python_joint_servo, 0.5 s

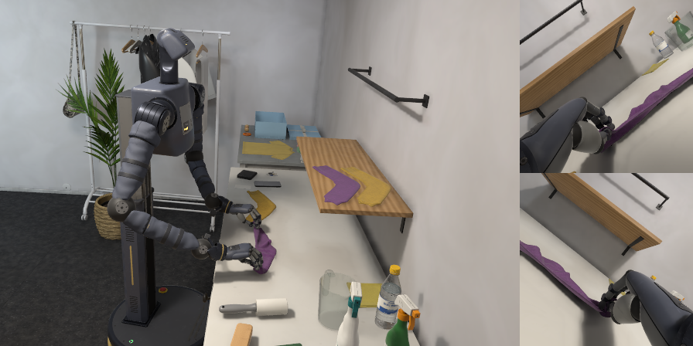R joints -13 36 -18 86 0 13 28, 478 -288 142, 58 23 -78, 73 28 63, 0, tips 6 55 118, 21 44 122, 5 62 129, -13 49 122, -28 51 109. L joints -4 15 -56 88 -80 -52 101, 425 13 143, 63 -2 -78, -78 2 -63, 0, tips 14 -47 121, 24 -55 125, 4 -56 125, -13 -51 122, -27 -52 109. Torso joints 831. Base. Camera 683 -1699 1042, -14 93 -35, 98 17 6
right.servo_j([-0.221, 0.622, -0.322, 1.506, 0.004, 0.228, 0.482])
right.gripper.move(0.000)
right.move_thumb(0.006, 0.055, 0.118)
right.move_index(0.021, 0.044, 0.122)
right.move_middle(0.005, 0.062, 0.129)
right.move_ring(-0.013, 0.049, 0.122)
right.move_little(-0.028, 0.051, 0.109)
left.servo_j([-0.075, 0.263, -0.979, 1.544, -1.391, -0.905, 1.770])
left.gripper.move(0.000)
left.move_thumb(0.014, -0.047, 0.121)
left.move_index(0.024, -0.055, 0.125)
left.move_middle(0.004, -0.056, 0.125)
left.move_ring(-0.013, -0.051, 0.122)
left.move_little(-0.027, -0.052, 0.109)
torso.move(0.831)
base.move(0.000, 0.000, 0.000)

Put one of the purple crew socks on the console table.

right.servo_j([-0.262, 0.596, -0.294, 1.473, 0.001, 0.305, 0.450])
right.move_thumb(0.018, 0.073, 0.108)
right.move_index(0.020, 0.036, 0.118)
right.move_middle(0.005, 0.045, 0.120)
left.servo_j([-0.092, 0.258, -1.010, 1.502, -1.467, -0.940, 1.841])
left.move_thumb(0.020, -0.070, 0.108)
left.move_index(0.020, -0.038, 0.117)
left.move_middle(0.005, -0.047, 0.120)
left.move_little(-0.027, -0.053, 0.109)
